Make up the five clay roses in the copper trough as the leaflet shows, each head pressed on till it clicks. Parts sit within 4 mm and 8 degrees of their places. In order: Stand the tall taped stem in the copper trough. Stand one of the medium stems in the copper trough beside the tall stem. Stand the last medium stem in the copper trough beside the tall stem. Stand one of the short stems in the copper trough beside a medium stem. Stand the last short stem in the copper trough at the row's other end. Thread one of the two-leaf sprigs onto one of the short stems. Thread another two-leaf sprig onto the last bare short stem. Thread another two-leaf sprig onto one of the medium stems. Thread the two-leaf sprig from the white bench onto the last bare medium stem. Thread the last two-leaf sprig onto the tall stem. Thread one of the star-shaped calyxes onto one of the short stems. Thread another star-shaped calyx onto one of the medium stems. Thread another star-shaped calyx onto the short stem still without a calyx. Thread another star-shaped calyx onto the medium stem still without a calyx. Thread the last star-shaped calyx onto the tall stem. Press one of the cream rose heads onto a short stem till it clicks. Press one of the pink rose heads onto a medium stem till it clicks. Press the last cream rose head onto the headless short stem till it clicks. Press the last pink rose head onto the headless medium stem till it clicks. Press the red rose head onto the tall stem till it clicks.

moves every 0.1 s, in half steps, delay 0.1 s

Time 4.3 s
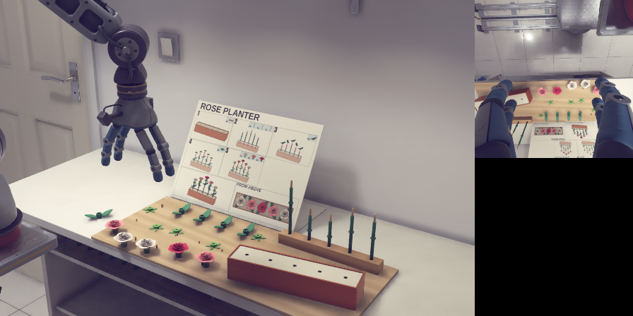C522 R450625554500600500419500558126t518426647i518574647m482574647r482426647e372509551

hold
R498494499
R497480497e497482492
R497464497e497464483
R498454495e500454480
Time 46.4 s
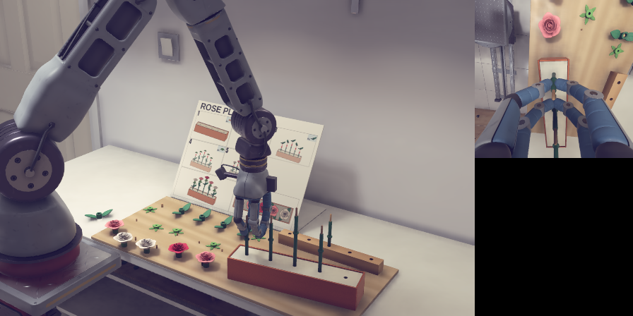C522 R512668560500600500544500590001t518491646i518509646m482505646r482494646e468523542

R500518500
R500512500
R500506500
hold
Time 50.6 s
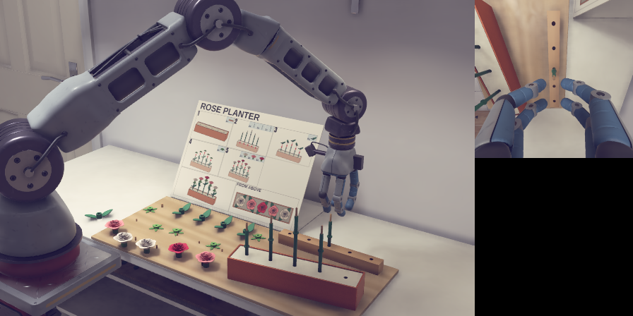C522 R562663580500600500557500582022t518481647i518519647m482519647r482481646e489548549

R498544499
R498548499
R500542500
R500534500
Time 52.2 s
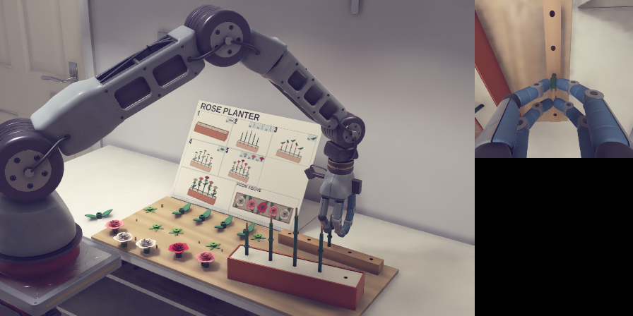C522 R562678580500600501558500581006t518489646i518511647m482506647r482491647e493556551

R500492500t500505498i500491496m500492496r500507496
R500482500t500507497i500487495m500488494r500510494
R500466500t500506498i500491497m500490496r500508496
R501450498i500492497m500491496
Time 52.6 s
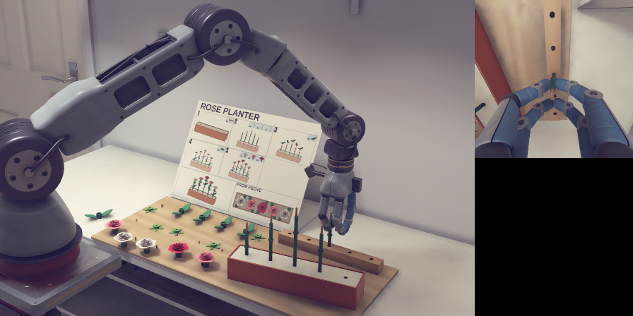C522 R562676580500600501558500581003t518489646i518509646m482505646r482493646e493555551

R501434492500498500500t500506498m500491496
R502430481i500491496m500490495r500509496
R505442456499496502500t500507497i500490496r500510496
R507460431499492502500m500489495
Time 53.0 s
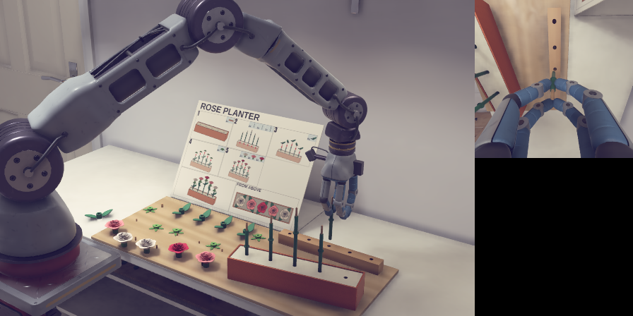C522 R562664579500600501558499582003t518490646i518509646m482504646r482493646e489548548

R510470410500490500500
R511474399500488500500t500508497i500489495r500511495
R509476392500488500500m500488495
R510478395500488500500i500488495m500488494r500512495
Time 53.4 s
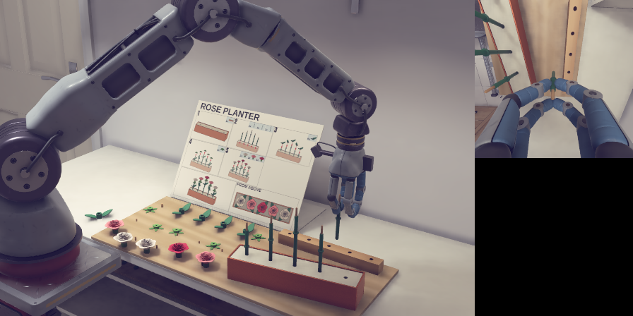C522 R564657562500600501552500585003t518490646i518509646m482504646r482493646e488542539

R509488403500490500500
R510502419497492501500t500508496r500512494
R506522439497494501500t500509496i500487494m500487493r500513494
R505534460500496500500
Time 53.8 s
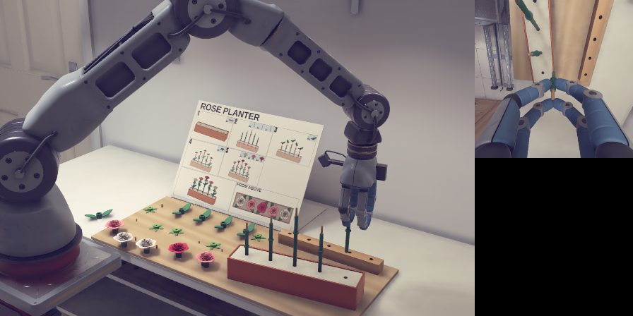C522 R566654542500600501546499589002t518490646i518509646m482504646r482493646e488539528

R501534478500498500500i500486494m500486493
R501522492t500509496r500514494
hold
Rt500510496r500515493
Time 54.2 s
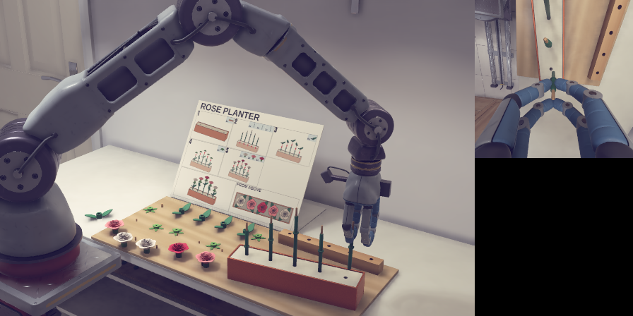C522 R566660536499600501544500590002t518490646i518509646m482504646r482493646e491541526

R499500502i500485493m500485492
Rt500510495
Ri500484493m500484492r500516492
Rt500511495
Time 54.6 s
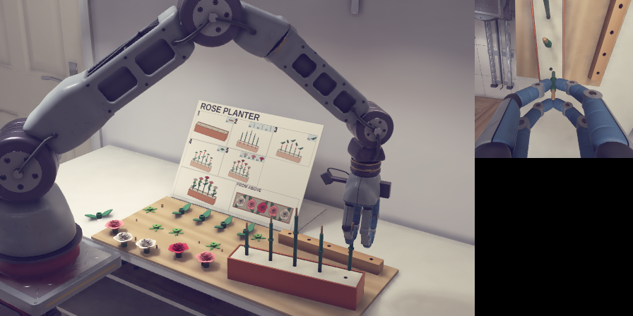C522 R566661537500600500544500590002t518491646i518509646m482504646r482493646e491542526

Ri500483492m500484491
Rm500483491r500517492
Rt500511495
Ri500482491r500518491
Rt500512494m500482490
R498504499
R495506498501500498500
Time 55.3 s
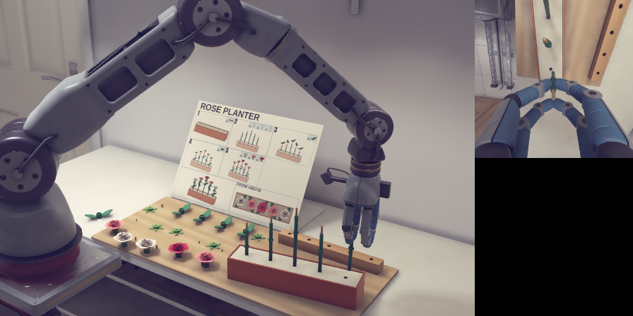C522 R566661537500600500544500590002t518491646i518508646m482504646r482493646e491542526

R491508496
R489508495502500496500
R491512496
R495510498
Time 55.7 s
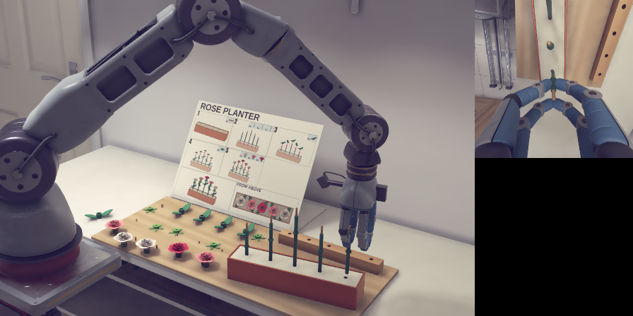C522 R564662536501600501544498590001t518491646i518509646m482504646r482493646e490541526

R498512499
R500512500
R501514498
R500516500
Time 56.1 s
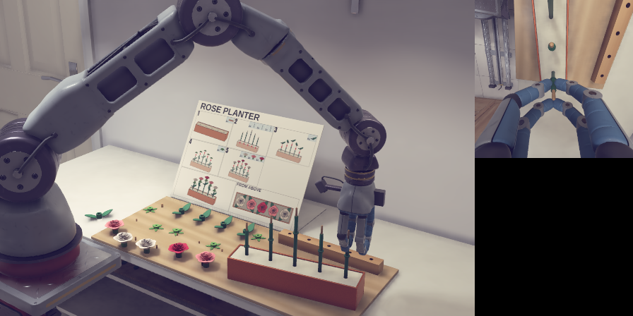C522 R564665536501600501544498590001t518491646i518509646m482504646r482493646e490541525

R500520500
R499524502
R500524500
R500524500
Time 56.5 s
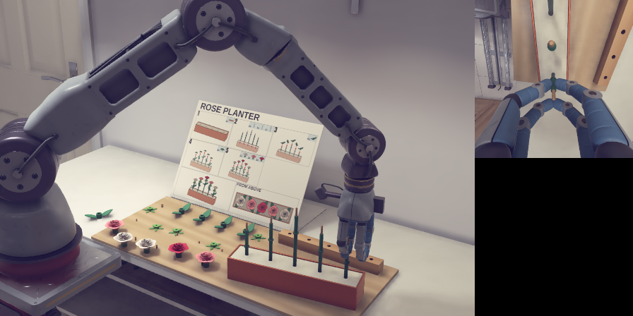C522 R564668536501600501544498590001t518491646i518509646m482504646r482493646e492543526

R502518501
R500512500
R500504500
hold
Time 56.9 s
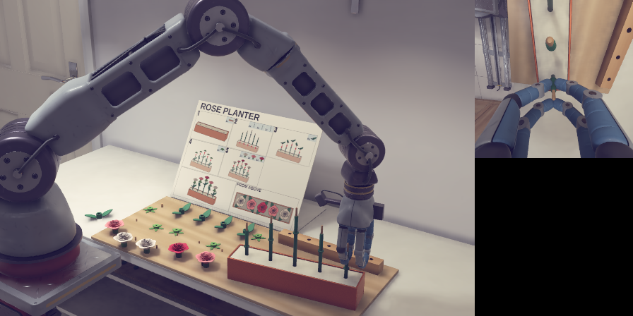C522 R564672536501600501544498590001t518491646i518509646m482504646r482493646e493545526

hold
Rt500506497i500490496m500490495r500510496
Rt500501500i500499500m500499500r500501500
Rt500499500i500501500m500501500r500499500
hold
Rt500499499i500500499m500500499r500499499
Ri500501500m500501500
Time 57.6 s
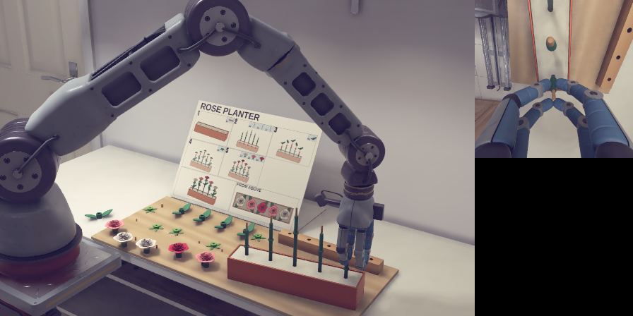C522 R564672536501600501544498590005t518489646i518510647m482506647r482491647e493545526

Rt500495500i500505500m500505500r500496500
R500498500t500491501i500509500m500512500r500491500
R500484500t500493501i500507500m500512500
R500466500t500500501i500501500m500505500r500497500
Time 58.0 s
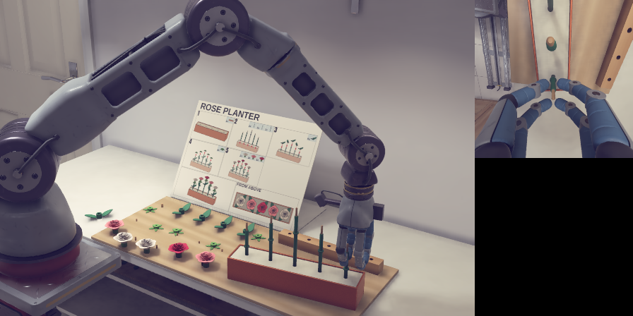C522 R564672536501600501544498590011t518486646i518513647m482508646r482489646e493545526

R500436500t500499500i500502500m500504500r500497500
R499416502i500502500m500503500r500497500
R490414513500494500500
R478432529500486500500
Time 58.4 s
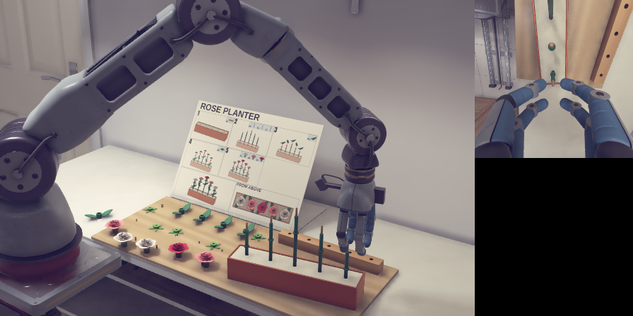C522 R564661536502600501544498590022t518481646i518519647m482518646r482482646e489539525

R461458552500476500500
R447480568499468502500
R437500581499462502500
R432512586499460502500
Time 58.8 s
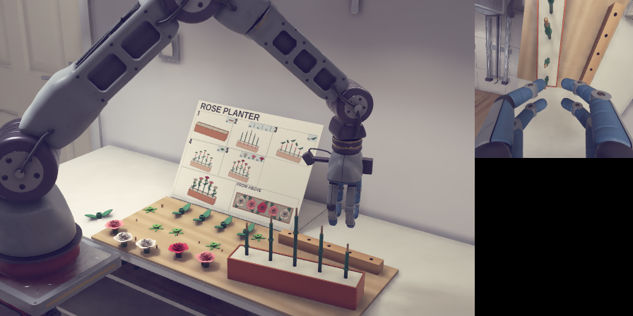C522 R557651545502600501530498595023t518480646i518520647m482520646r482480646e481531529

R431522589500460500500
R433526588500460500500
R434534587500460500500
R434542587501460503500
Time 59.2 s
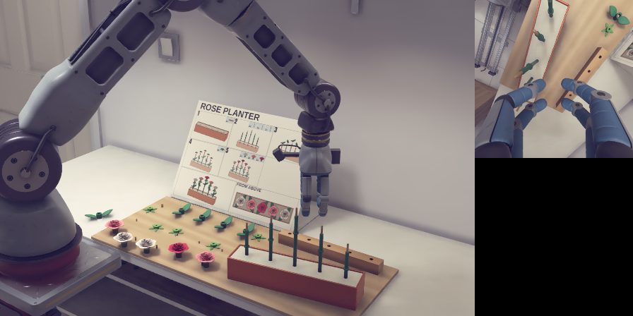C522 R545654561501600501506499600023t518480646i518520647m482520646r482480646e476528539

R432546588501460503500
R434544587500460500500
R434544587500460500500
R434544587500460500500
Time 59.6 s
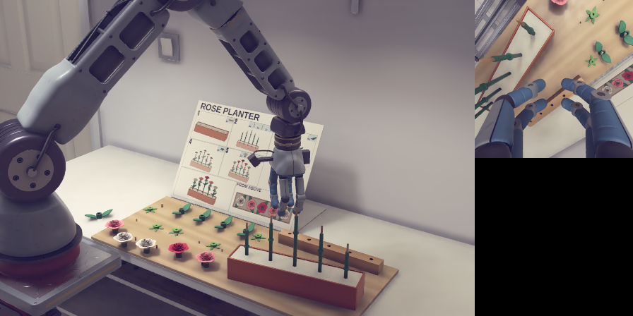C522 R530663581500600501474499596023t518480646i518520647m482520646r482480646e473530550

R434546587500460500500
R434544587500460500500
R432546586500462500500
R434544587500462500500
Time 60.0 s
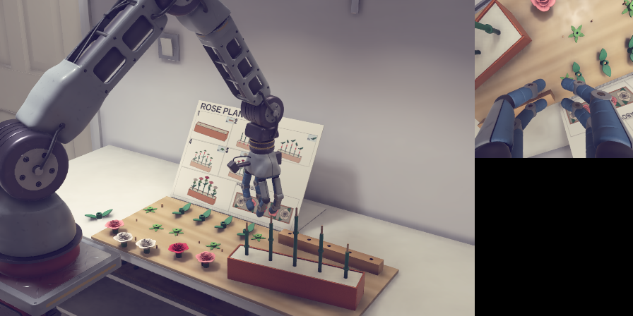C522 R518671596500600500451500587023t518480646i518520647m482520646r482480646e469535563

R435544585502460501500
R439542582502462501500
R447536568500468500500
R458528553500476500500
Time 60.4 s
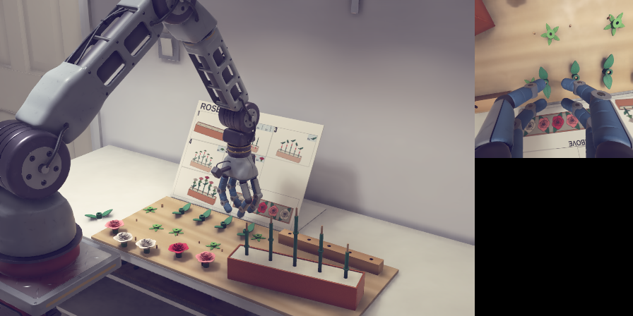C522 R505680614500600500429500570023t518480646i518520647m482520646r482480646e465541576

R474516534500484500500
R485510519502492501500
R494504508502496501500
hold
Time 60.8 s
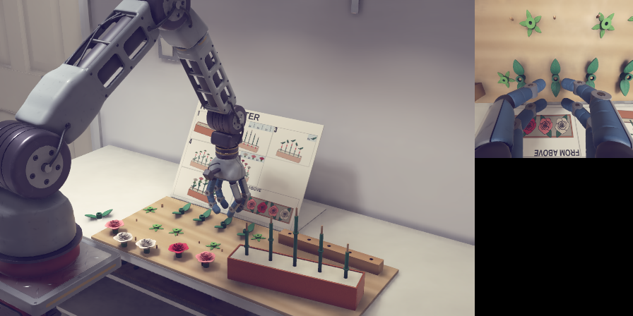C522 R497686624500600500418500558023t518480646i518520647m482520646r482480646e462545582

hold
hold
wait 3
R502508501
R501518503498502499500
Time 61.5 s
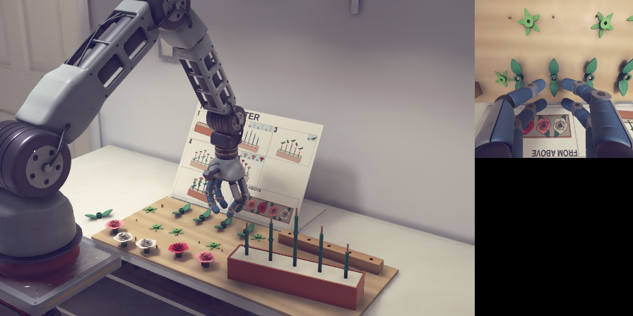C522 R496686624500600500418500557023t518480646i518520647m482520646r482480646e462545582

R501526503
R501530503
R502530501
R500526500
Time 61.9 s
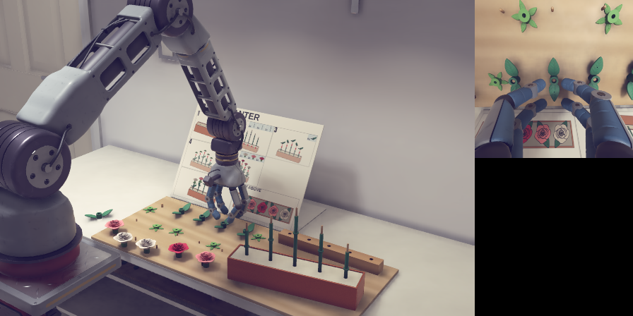C522 R497691625500600500419500558023t518480646i518520647m482520646r482480646e463549584

R501518498
R500510500t500501500i500498500m500499500r500501500
Rt500504500i500495500m500496500r500504500
R500500500500502500500t500504500
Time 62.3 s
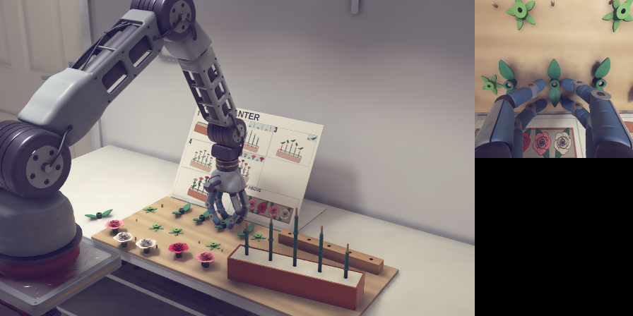C522 R497694625500600500419500558022t518481646i518519647m482519646r482481646e464552585

Rt500504500m500496500r500504500
Rt500502499i500496498m500496499r500503499
Rt500502499i500495498m500496499r500503499
Rt500502499r500503499
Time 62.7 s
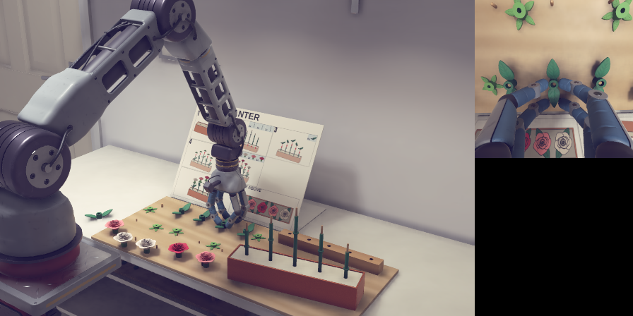C522 R497694624500600500419500559013t518485646i518514646m482514646r482485646e464552585

hold
hold
R500492500
R500482500
R500462500
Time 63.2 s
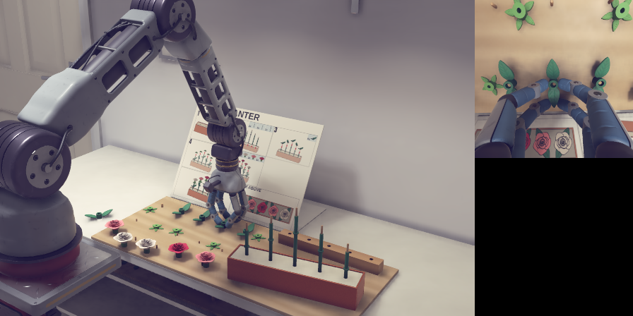C522 R497694624500600500419500559013t518485646i518514646m482512646r482487645e464551585

R503448497i500497500
R515440482500502500500
R526444466500504500500
R545450444500506500500
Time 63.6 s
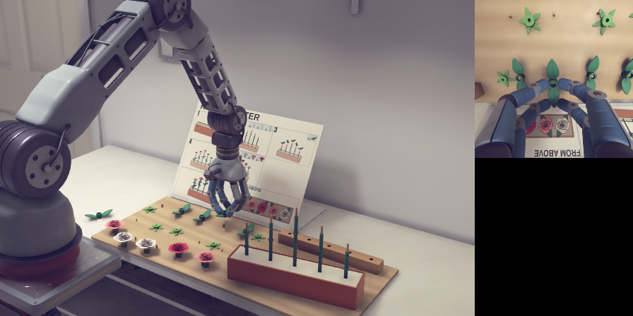C522 R498685623500600500419500559013t518485646i518514647m482512646r482487645e462545581

R560458426500508500500
R569462417500510500500
R569460417500510500500
R569460417498510499500
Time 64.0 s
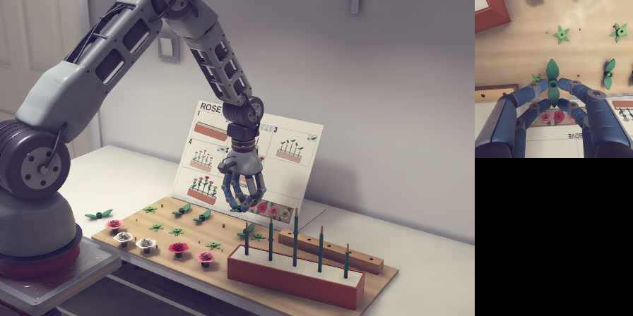C522 R509675610500600500423500563013t518485646i518514647m482512646r482487645e466537570

R569460417498510499500
R569462417498510499500
R569462415500510500500
R569462417500510500500
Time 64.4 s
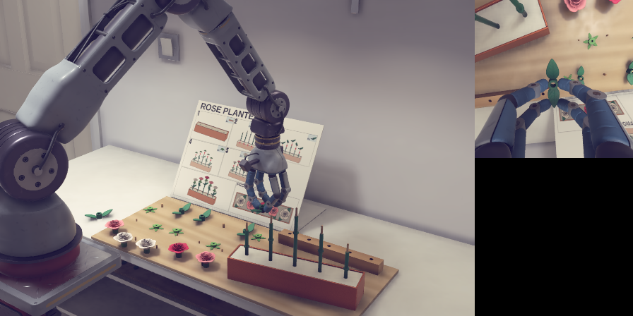C522 R523667593501600500427500569013t518485646i518514647m482512646r482487645e471533558

R569460417498510499500
R569460417498510499500
R571462416499510497500
R571464416501510498500
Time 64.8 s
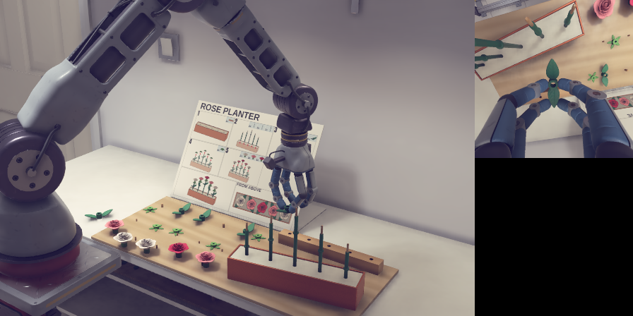C522 R537659576501600500432501574013t518485646i518514647m482512646r482487645e474530546

R569466415500510500500
R569474415498510499500
R569482415498510499500
R569500417498510499500
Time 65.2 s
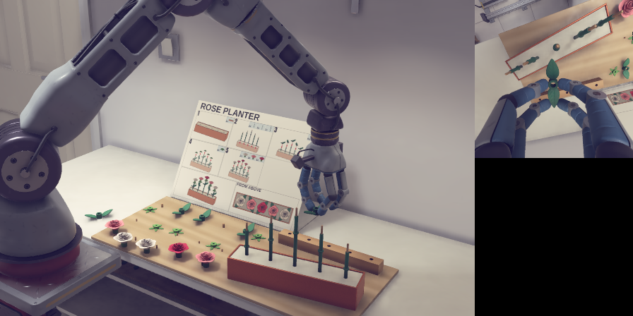C522 R551652558501600500438501578013t518485646i518514647m482512646r482487645e479531536

R564516422498510499500
R554526434499508497500t500502500i500496498
R543522449501506498500
R528516467
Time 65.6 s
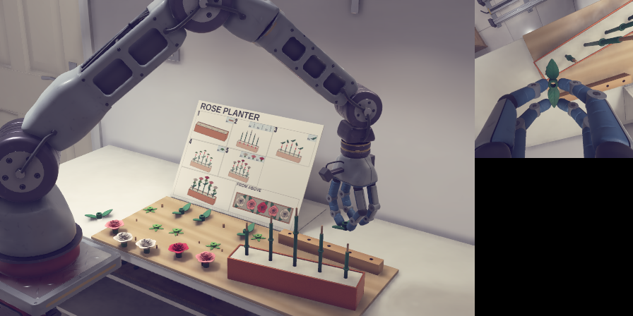C522 R564654542502600499443501582013t518485646i518514647m482512646r482487645e487537529

R515510481500502500500
R508504493
hold
hold
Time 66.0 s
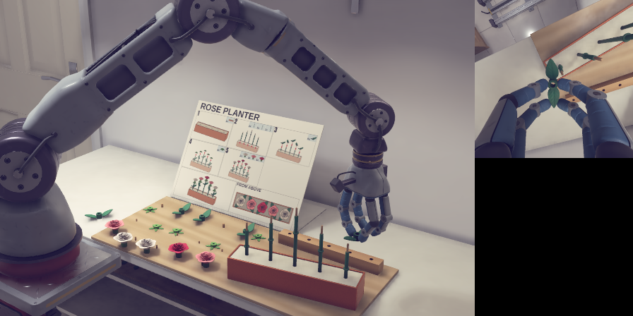C522 R568657537502600500445501583012t518485647i518513646m482512646r482487645e490540526

hold
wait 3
R497502503498502499500
R491504505496502500500
R488506508495502502500
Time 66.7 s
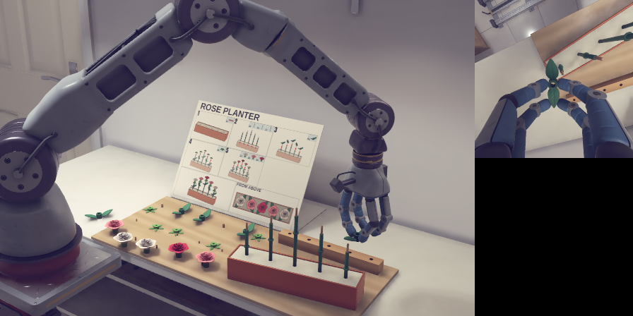C522 R568657538502600499445502584012t518485647i518513646m482512646r482487645e489540527

R484508510493504501500
R484512510493504501500
R487514509
R491516505497502501500
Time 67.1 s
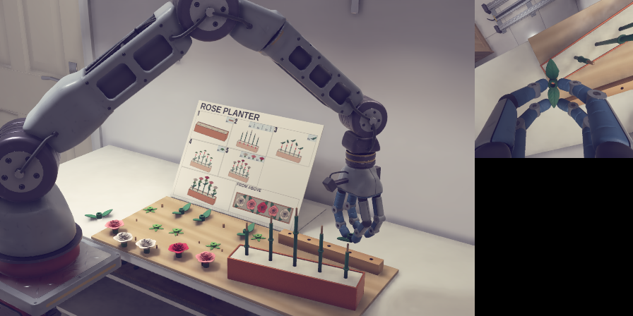C522 R565659539501600494447505585012t518485647i518513646m482512646r482487645e489540529

R494518504
R497518501
R498518499
R500514500t500503499i500498500m500499500
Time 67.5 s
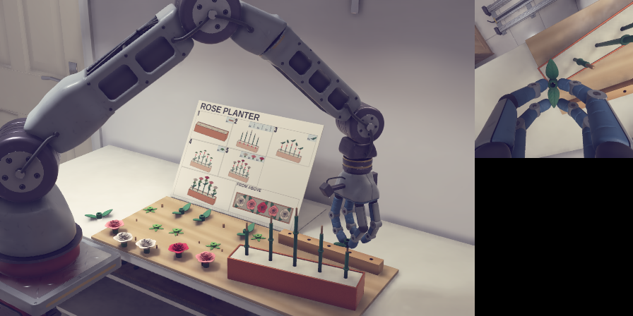C522 R564662540501600494447506585012t518485647i518513646m482512646r482487645e490541530

R500510500
R500506500
Rt500503499i500496499r500501500
hold
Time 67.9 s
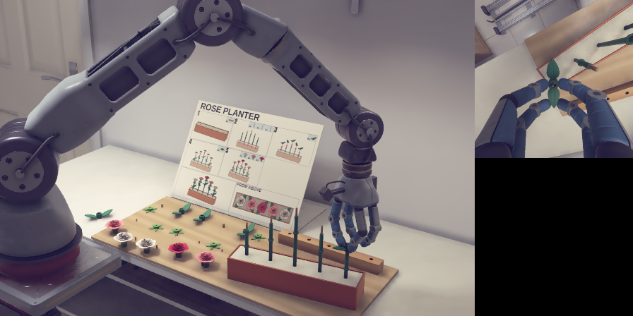C522 R564664540501600494447506585013t518485646i518514647m482512646r482487645e490542530

hold
hold
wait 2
R502502501504496506500
R504504500507494508500
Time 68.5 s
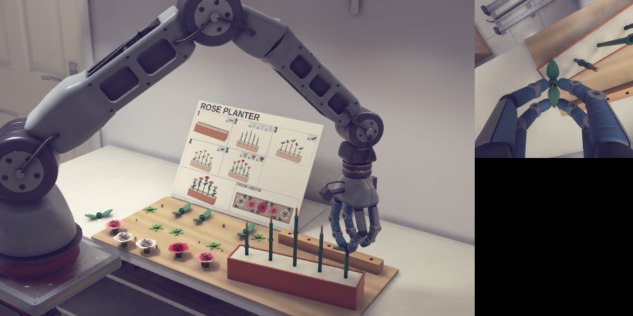C522 R564664540501600494447506585012t518485646i518514647m482512646r482488645e490542530

R504506500506496507500
R500504500503498503500
R500506500
R501508498
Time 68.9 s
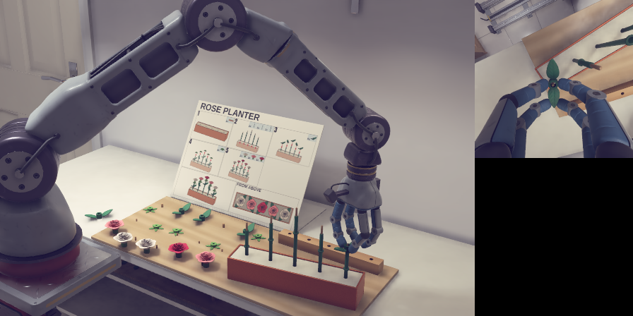C522 R564665540497600497445501583012t518485646i518514647m482512646r482488645e492544529

R502512501
R502516501
R500520500
R498524499
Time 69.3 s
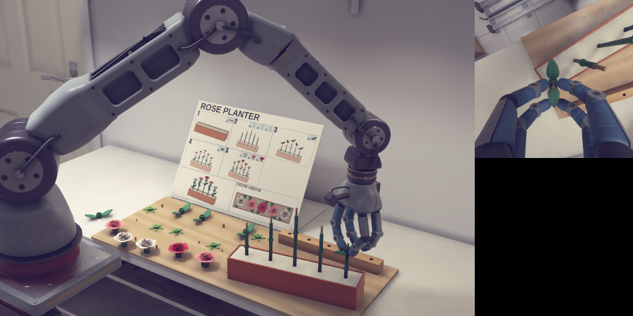C522 R564667540496600497445500583012t518485646i518514647m482512646r482488645e493546529

R498526499
R500526500
R500522500
R500516500
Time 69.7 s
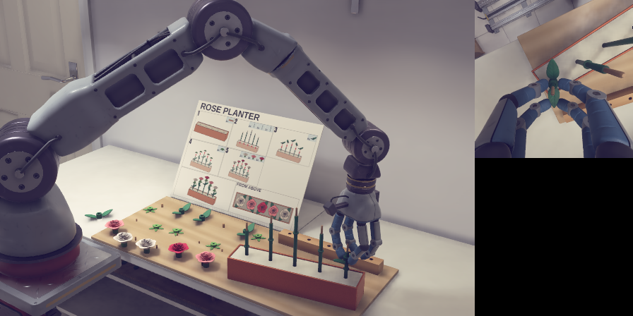C522 R564673540496600497445500583012t518485646i518514647m482512646r482488645e495548530

R500512500
R500508500
hold
hold
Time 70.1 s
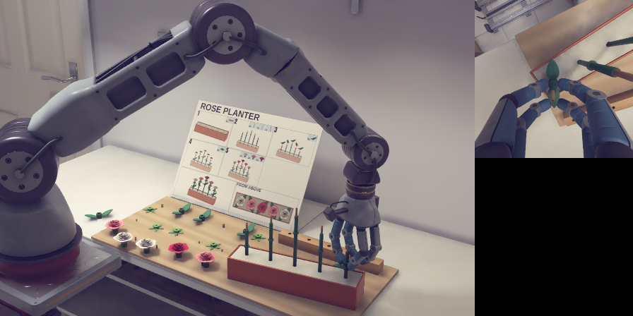C522 R564675540496600497445500583012t518485646i518514647m482512646r482488645e496550530

hold
Rt500501500i500498499
Rt500501500i500499500
Rt500499500i500501500m500501500r500499500
Ri500501500
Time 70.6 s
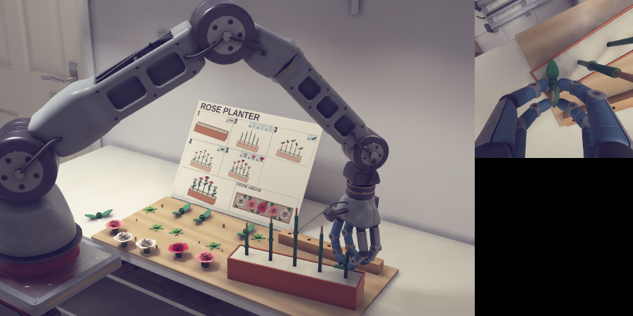C522 R564675540496600497445500583013t518485647i518514647m482512646r482488645e496550530

Rt500499500i500501500m500502500r500498500
Rt500498500i500502500m500502500r500498500
Rt500497500i500503500m500503500r500498500
R500498500t500498500i500503500m500504501r500497501
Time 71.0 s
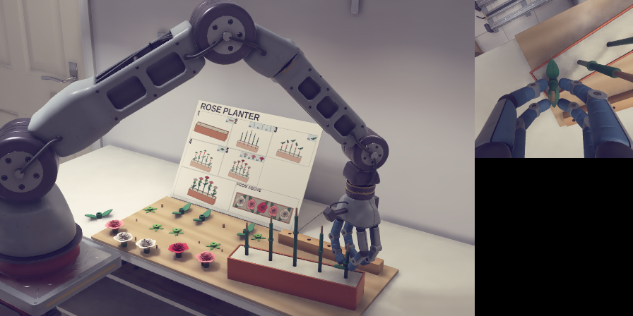C522 R564675540496600497445500583016t518483647i518516647m482513646r482486645e496550530

R500484500m500504501r500496501
R500466500
R500436500m500502500
R500414500500502500500t500499500i500501500m500502500r500498501
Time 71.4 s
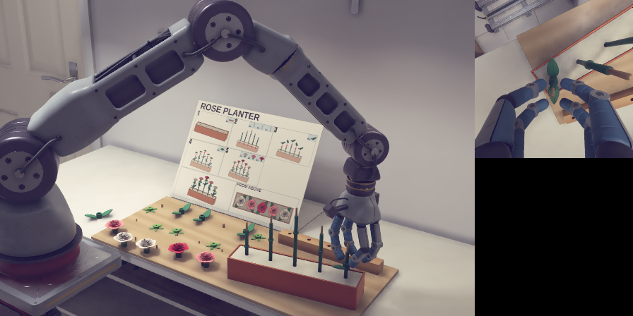C522 R564672540497600497445500583021t518481647i518518647m482517646r482483646e495548530

R496410505500504500500i500502500m500502500r500498501
R488424512500510500500t500499500r500498500
R477450522500518500500
R465470533500526500500
